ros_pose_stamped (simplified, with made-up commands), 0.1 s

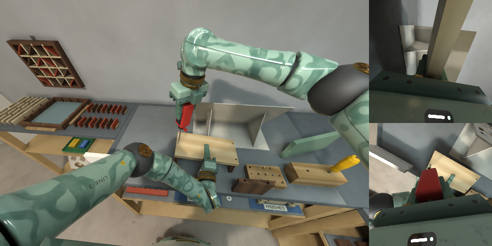R 477 34 317, 2 15 -99, 64 -76 -11, 42. L 477 -64 108, 100 0 0, 0 -15 99, 18. Base. Head 5 46. Camera 128 6 627, 70 6 -72, 8 -100 0
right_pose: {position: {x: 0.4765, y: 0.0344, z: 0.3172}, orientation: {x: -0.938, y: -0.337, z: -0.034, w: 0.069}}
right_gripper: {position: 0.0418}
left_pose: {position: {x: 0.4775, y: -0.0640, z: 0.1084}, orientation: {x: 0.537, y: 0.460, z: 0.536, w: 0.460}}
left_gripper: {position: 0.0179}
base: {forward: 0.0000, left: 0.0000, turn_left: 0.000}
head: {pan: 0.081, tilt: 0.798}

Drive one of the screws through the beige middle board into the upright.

right_pose: {position: {x: 0.4768, y: 0.0362, z: 0.3069}, orientation: {x: -0.939, y: -0.334, z: -0.035, w: 0.069}}
right_gripper: {position: 0.0012}
left_pose: {position: {x: 0.4775, y: -0.0644, z: 0.1089}, orientation: {x: 0.538, y: 0.457, z: 0.540, w: 0.459}}
left_gripper: {position: 0.0003}
